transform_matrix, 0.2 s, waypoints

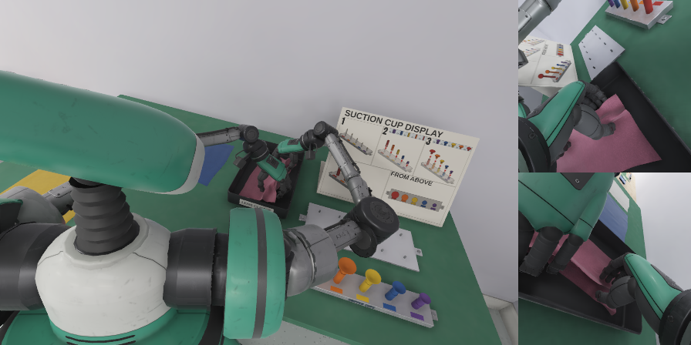R 582 -352 20, 9 -2 -100, 41 91 2, 24, tips 15 27 125, 21 66 125, 4 66 125, -13 67 122, -28 69 109. L 451 -296 20, 4 -2 -100, 36 93 -1, 43, tips 14 -18 124, 21 -76 125, 4 -76 125, -12 -77 121, -28 -78 109. Base. Camera -121 -163 619, 74 -11 -67, -4 -99 11
right matrix: -0.906 0.413 0.086 0.582 0.413 0.910 -0.018 -0.352 -0.086 0.019 -0.996 0.020; gripper: 0.024; thumb: 0.015 0.027 0.125; index: 0.021 0.066 0.125; middle: 0.004 0.066 0.125; ring: -0.013 0.067 0.122; little: -0.028 0.069 0.109
left matrix: -0.931 0.364 0.037 0.451 0.363 0.931 -0.022 -0.296 -0.042 -0.007 -0.999 0.020; gripper: 0.043; thumb: 0.014 -0.018 0.124; index: 0.021 -0.076 0.125; middle: 0.004 -0.076 0.125; ring: -0.012 -0.077 0.121; little: -0.028 -0.078 0.109
base: 0.000 0.000 0.000

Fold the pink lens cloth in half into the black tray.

right matrix: -0.907 0.412 0.083 0.582 0.412 0.911 -0.017 -0.352 -0.083 0.019 -0.996 0.016; thumb: 0.016 0.027 0.124; little: -0.027 0.069 0.109
left matrix: -0.931 0.363 0.035 0.451 0.363 0.932 -0.022 -0.296 -0.040 -0.008 -0.999 0.015; gripper: 0.037; thumb: 0.015 -0.023 0.124; index: 0.021 -0.071 0.125; middle: 0.004 -0.072 0.125; ring: -0.012 -0.072 0.121; little: -0.027 -0.072 0.109
